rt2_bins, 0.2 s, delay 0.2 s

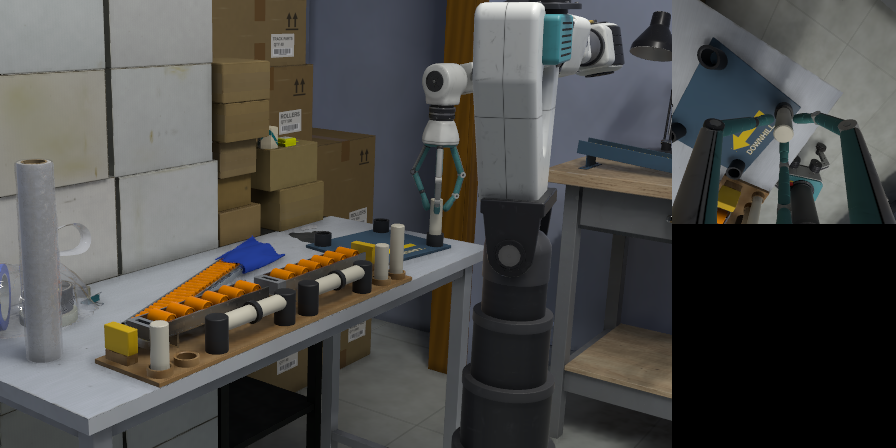R 302 -673 849, 0 2 -100, -97 26 1, 34, tips 0 -24 199, 20 11 199, -20 12 199. Base. Camera -218 1335 1307, 35 -91 -24, -93 -36 2

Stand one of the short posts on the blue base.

0 129 132 150 128 128 128 201 128 128 128 128 128 128 128 128 128 128 128 128
